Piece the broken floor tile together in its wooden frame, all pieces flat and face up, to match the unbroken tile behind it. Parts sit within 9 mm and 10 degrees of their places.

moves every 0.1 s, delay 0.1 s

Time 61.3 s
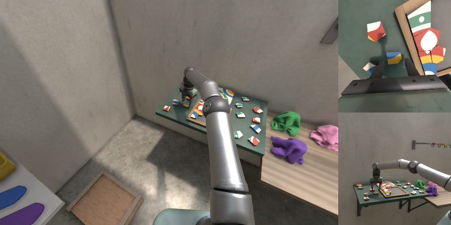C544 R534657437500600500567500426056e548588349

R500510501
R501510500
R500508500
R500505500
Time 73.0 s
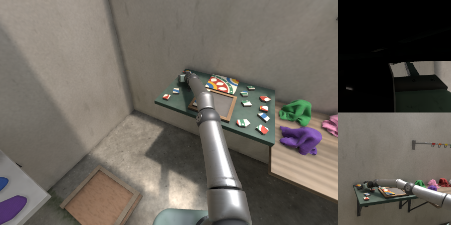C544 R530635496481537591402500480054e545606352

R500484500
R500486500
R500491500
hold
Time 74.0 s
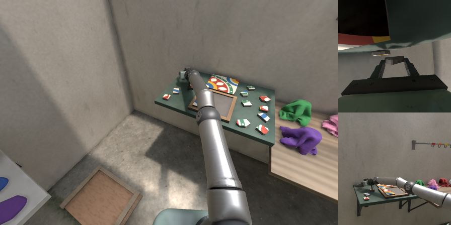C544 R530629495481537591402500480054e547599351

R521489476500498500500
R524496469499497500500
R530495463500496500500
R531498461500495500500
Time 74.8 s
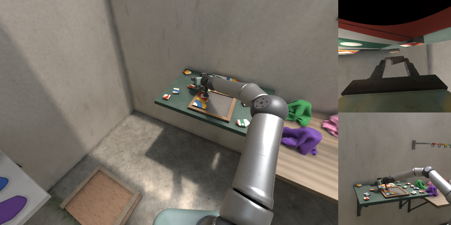C544 R554626466473538589404500471054e592574328

R535500459500496501500
R534501459500496501500
R535501459500496500500
R535501459500496500500
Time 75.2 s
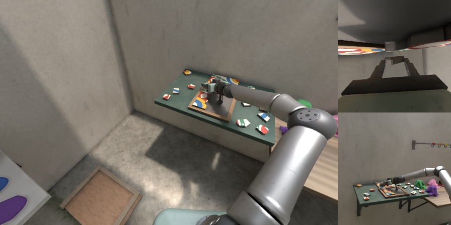C544 R569625447468537587406500465054e611575311

R535501458500496500500
R535501459499496501500e532514456
R536501459499496501500e529515455
R536501458500496500500
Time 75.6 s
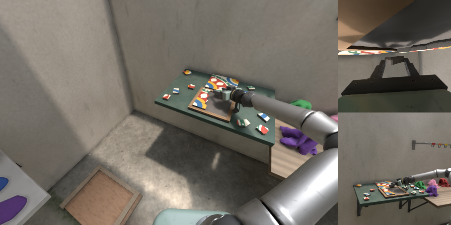C544 R584625429463538585409500460054e625580291

R535501458500496500500
R535502458500496500500
R532504462500496500500
R527507468500497501500
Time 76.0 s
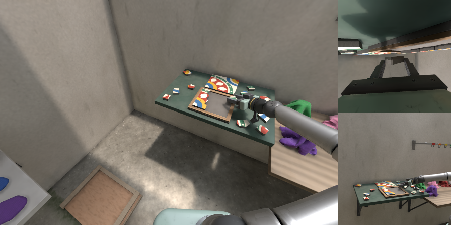C544 R599626410458537583411501454054e633586272

R519510477
R513510485500499500500
R507512492e504513493
R503514497
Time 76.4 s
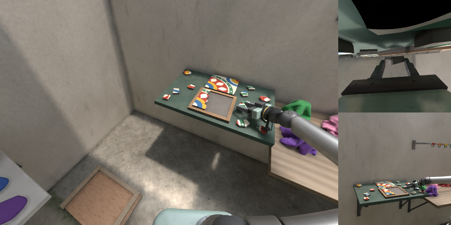C544 R607630401456537581412500452054e636592264

R500513500
R500510501
R500507500
R500503500500500500511
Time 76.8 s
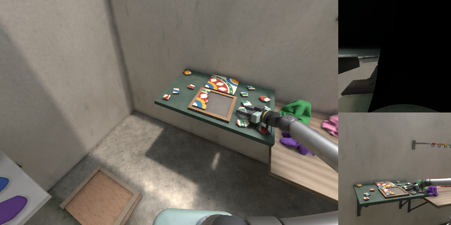C544 R607635401455537581412500452054e636595264

R500501500
hold
hold
hold
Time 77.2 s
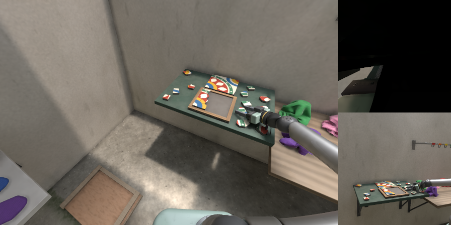C544 R607636401455537581412500452065e636595264

hold
hold
R500499500
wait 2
R500494500
R500488500
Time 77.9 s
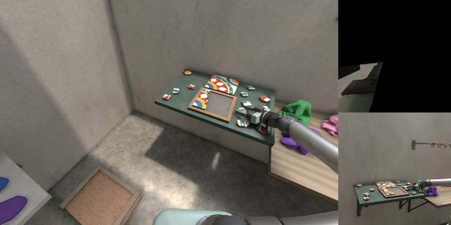C544 R607635401455537581412500452065e636595264

R500485500
R500484500499500499495
R497485500498499494500
R494488500496498487500
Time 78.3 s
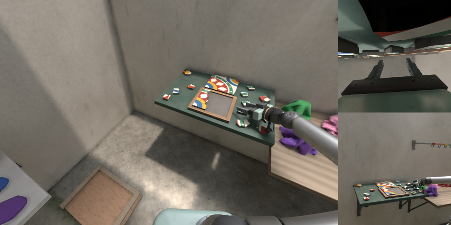C544 R607629401456539581412501452060e635590264

R491489498492496476500e472437513
R490488494488493467500e456420518
R491489490486491463500e445421521
R495494487485490463500e441433521
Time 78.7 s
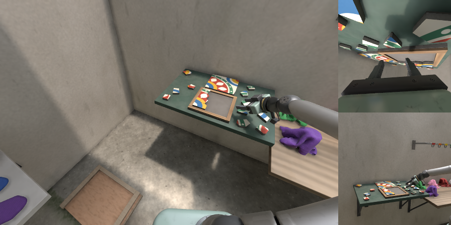C544 R603623398474568568426532440060e617555272

R498498483483488464500e442447521
R499500480480487466500e445459520
R501502477479486467500e452470519
R502504475478485468500e460479518
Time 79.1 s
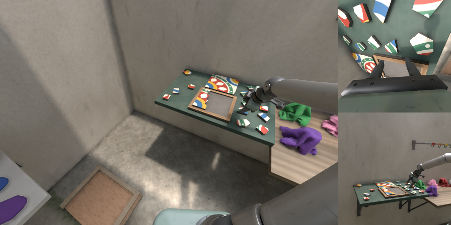C544 R602623389506590544462542418060e593536280

R503506473475485470500
R502509473474485472500
R501511476476486477500
R500513480478489482500
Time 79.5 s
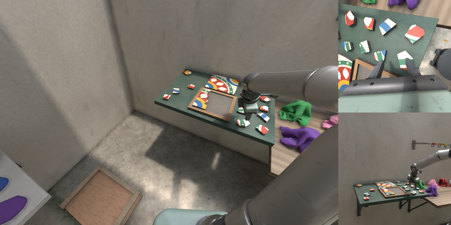C544 R604626378538591515497518402060e581532288

R500513486484493487500
R499510492490495492500
R499506495
R500503498498500499500
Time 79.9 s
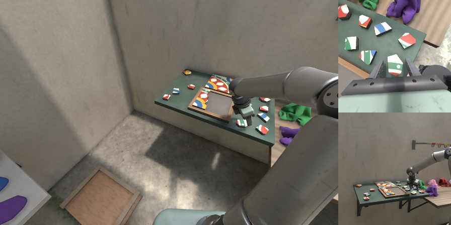C544 R603630374550587504506501400060e579534293

hold
hold
R500505501e506504502
R500510502
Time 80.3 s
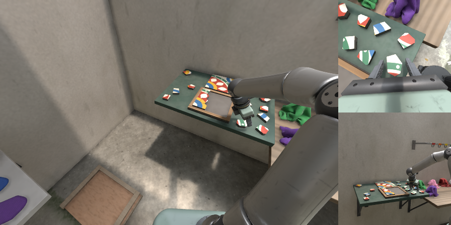C544 R604631374550586503506500400060e580535294

R501514501
R500514500
R500509500
R500504500500500500481
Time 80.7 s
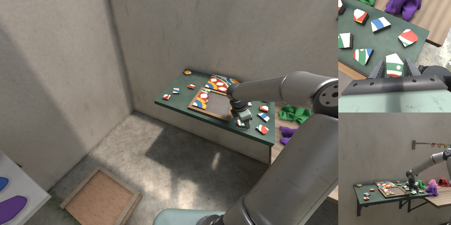C544 R604636374550587503506500400060e582537296

R500501500
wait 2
R500499500
R500494500500500501493
R500487500
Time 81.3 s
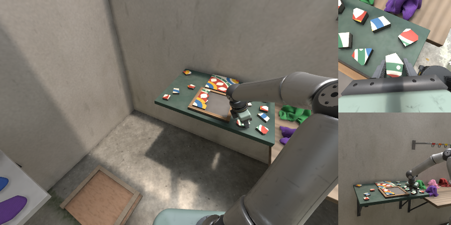C544 R604636374550586503506500400048e582537296

R500484500
R499484500500501500500
R497488500499502506500
R493493501498504513500e512504496
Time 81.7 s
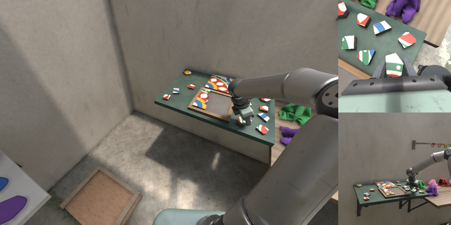C544 R603630374548588502505500400048e581534293

R485496503496508523500e524513501
R477497507495511532500e532521506
R473498514496512537500e537528510
R470498521498512539500e538535514
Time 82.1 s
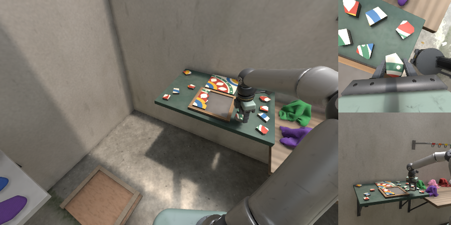C544 R596628376511599493493493400048e593543295

R470497528499513540500e537542517
R473496534501513539500e535547520
R478497541502512539500e533555522
R484497545504512539500e529560524
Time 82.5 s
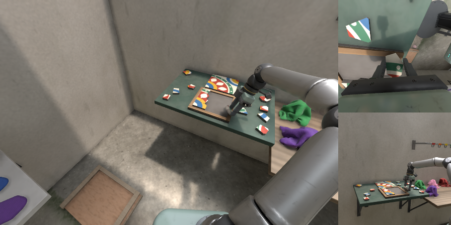C544 R584626387459591494482486403048e605557301

R492500543504511534500e521558522
R498502538505510528500
R501503528504507520500
R502503518502504512500
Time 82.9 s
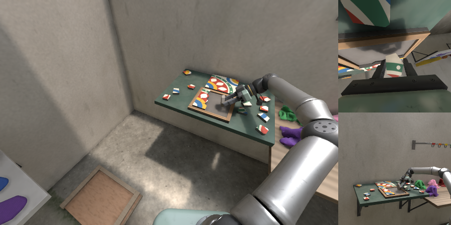C544 R580626405420559509475480405048e614582311

R501502509501502506500
hold
hold
R499505500
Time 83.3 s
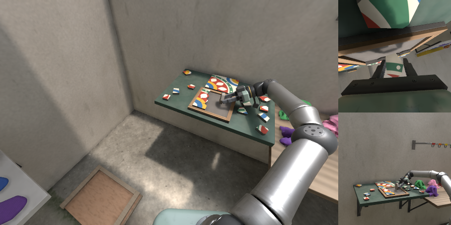C544 R581626410414549513474479406048e615589314

R499509499500501500500
R500508499
R501506500
hold
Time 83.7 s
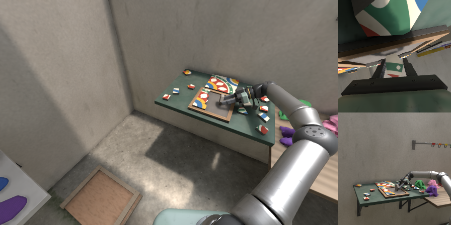C544 R581629410414549514473479406048e616590314

R500502500500500500515
hold
hold
hold
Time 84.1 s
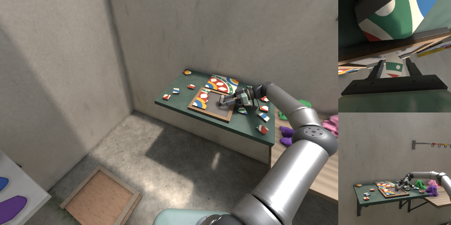C544 R581630410414549514473479406063e616590314

hold
R505499498
R510497497
R513490496
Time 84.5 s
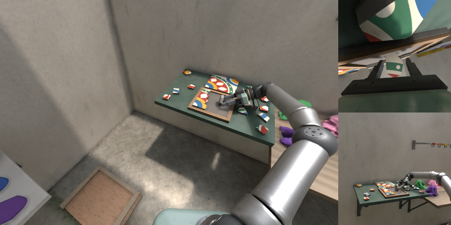C544 R582630410414549514473479406063e616590313

R513482496
R511473497
R506469498501499499500e496489500
R500476500504497496500e495490501
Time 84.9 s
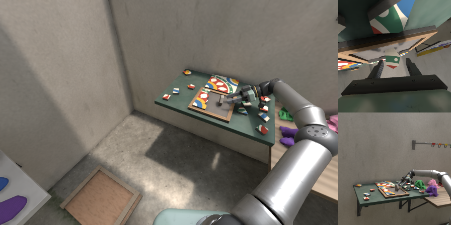C544 R587621408414549514473479406063e615586313

R495487501509493491500e494488501
R489490503515487484500
R487490504520482478467
R487490504521478475500
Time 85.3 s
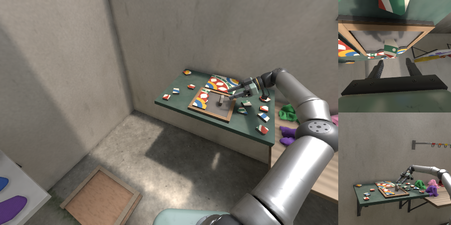C544 R584614409422562512486501401063e610578314

R490492503520475475500
R492495503518473475500
R495498502516471475500
R497501502514470476500e484487507
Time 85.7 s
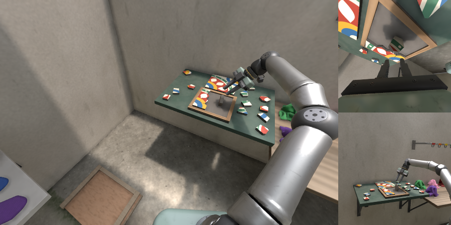C544 R580611410447585508530527409030e601568316

R498504502511469477500
R499506502508467477500
R500507502505467478500
R501509501502471480500
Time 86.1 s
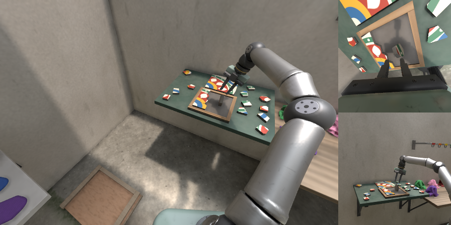C544 R580613411473596504573523436030e596564319

R501508501501476484500e490497506
R501506501500482489500
R502505501499489493500
R500502500500495496500
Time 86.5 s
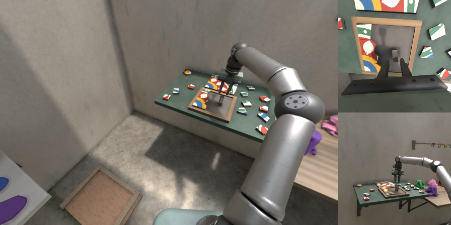C544 R580616412497600501595503468030e591563321

hold
hold
hold
R500505500
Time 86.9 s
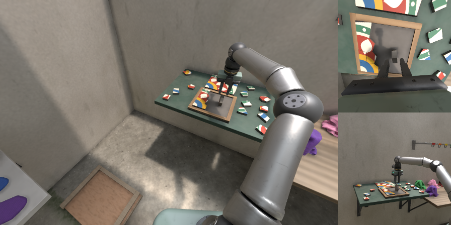C544 R580617412500600500596500473030e590562322

R500509500499500501500
R500511500
R500510500500500500500
R500508500
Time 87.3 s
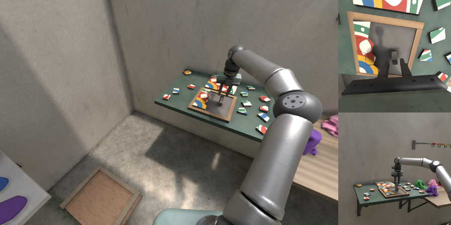C544 R580620412499600500596500473030e591563322

R500505501
hold
R500501500500500500477
hold
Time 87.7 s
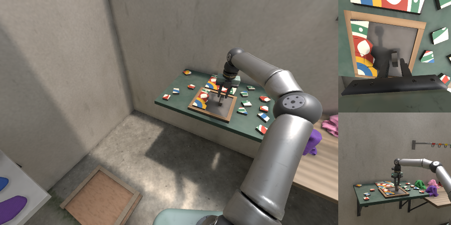C544 R580622412500600500596500473028e591564322

hold
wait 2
R500495499
R500488499
R500483500
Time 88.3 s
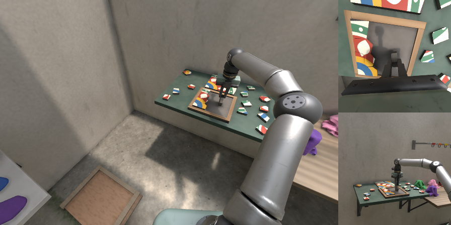C544 R580621412500600500596500473015e591563322

R499481502500499500500
R497484507502494500500
R493490514505487500500e497504505
R487494525509476498500e496508509
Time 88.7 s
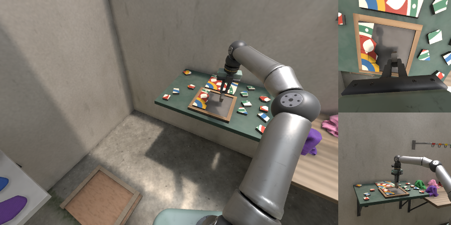C544 R580614413500600501597501477015e588562323

R482495534512467497500
R479496538513462495500
R480498539514461493500
R479499540514462491500
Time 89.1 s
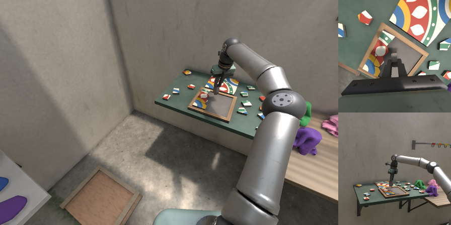C544 R571612429500598520595494530015e584567329

R480500539514463489500e490513513
R479501538515463487500e492513513
R480501538515464485500e490512512
R479502537514465483500e487512512
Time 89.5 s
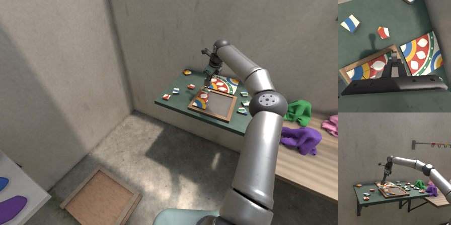C544 R562612446499592540561469573015e578573335

R479504537514466481500e486513512
R479504536515467479500e488513511
R479504535515468477500
R479502534514469476500
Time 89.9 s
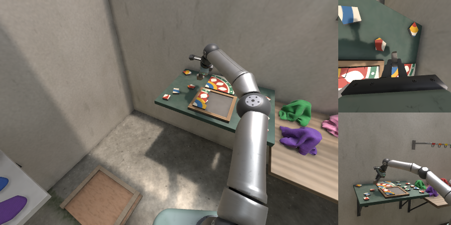C544 R553614462500581558506442581015e572579341

R479501534514470474500
R480501532515472473500
R480501531515473472500
R479502530514475470500
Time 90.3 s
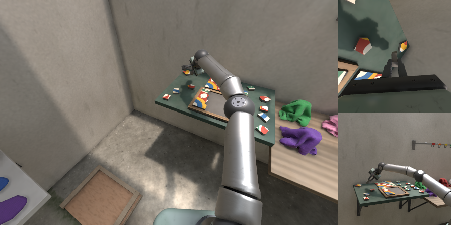C544 R543615476500567574448436557015e563585346

R478503529514477468500
R479505528515478467500
R480507526514480467500
R482511522513484470500
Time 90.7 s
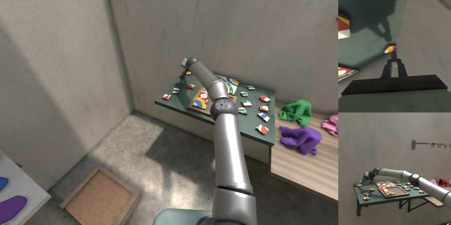C544 R534617489500550587409465520015e551594350

R485514518511488474500
R490516512507492482500
R492515508505495489500
R498508504503497494500
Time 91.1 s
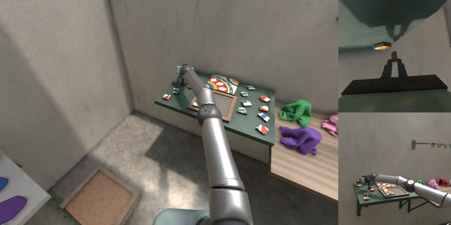C544 R528622495500538592400495502015e544602351

hold
hold
hold
R500502501502500500500
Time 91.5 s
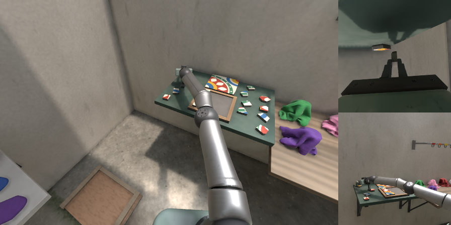C544 R528624496499536593400500499015e543604352

R500505503504499500500
R502509506506499501500
R502512507508498501500
R502512507509498500500
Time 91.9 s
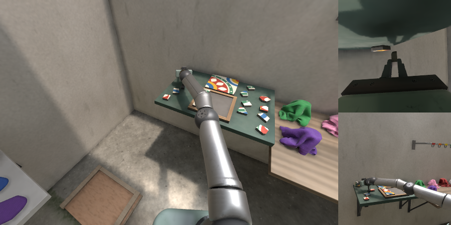C544 R528627498498529596400499498015e543608352

R501510505508498500500
R500507503505498500500
R502504502503499500500e499505500
R506499500
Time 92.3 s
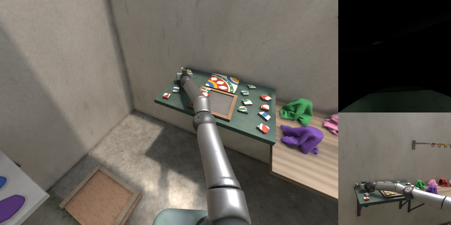C544 R529629500495520598400500495015e542612352

R511502500
R514502501500501500500
R514499501500503500500
R512500501500504500500
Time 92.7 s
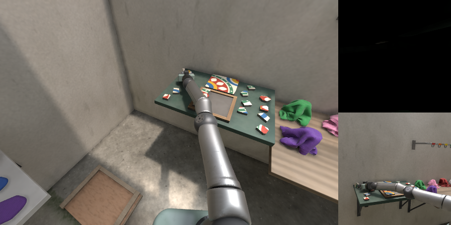C544 R533631500495519598400500495015e544613352

R512500500500504500500
R512499500500504500500
R512498499500506500500
R511498499499507500500
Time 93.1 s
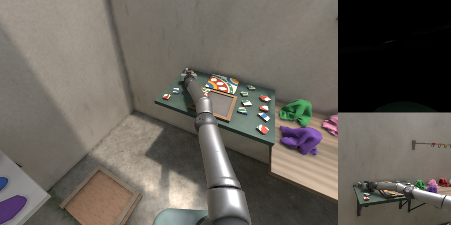C544 R539630500501520598400500502015e544613352

R510498498498506500500
R507496499499503500500
hold
R500501500
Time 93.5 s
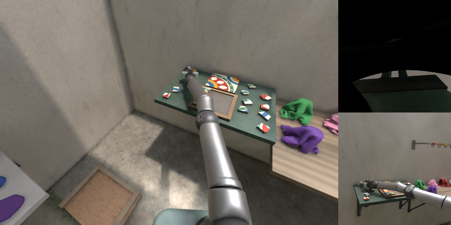C544 R542628500508522597400500509015e544611352

hold
hold
R504500500500503500500
R509499500500505500500
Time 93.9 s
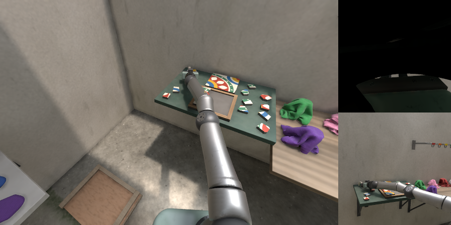C544 R542628499509522597400500509015e544611352

R510499500500505500500
R511499499500505500500e496500500
R511499498500505500500e500495500
R512500498500506500500e501497500
